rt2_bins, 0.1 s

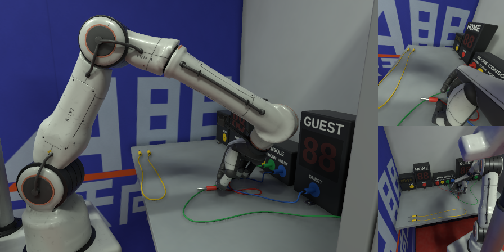R 486 -142 24, -31 31 -90, 71 70 0, 13, tips 24 42 154, 24 92 157, 9 62 105, -14 57 94, -30 55 85. Base. Camera -2 -652 363, 58 79 -22, 80 -59 0

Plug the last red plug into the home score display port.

0 125 130 124 128 128 128 230 128 128 128 128 128 128 128 128 128 128 128 128 128 128 128 128 128 128
